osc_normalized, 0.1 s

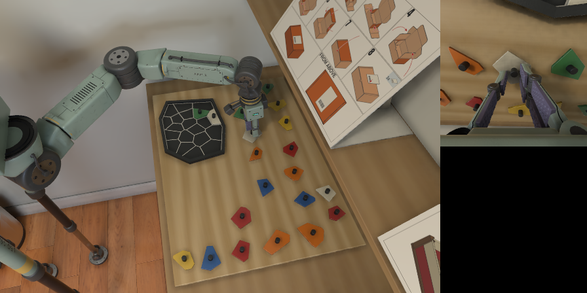R 864 51 39, 14 -1 -99, 8 100 0, 23. Base. Camera 542 -578 859, 19 58 -80, 95 -31 0

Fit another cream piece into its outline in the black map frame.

[-0.002, -0.001, -0.003, 0.000, 0.000, 0.000, 0.87, 0.000, 0.000, 0.000]
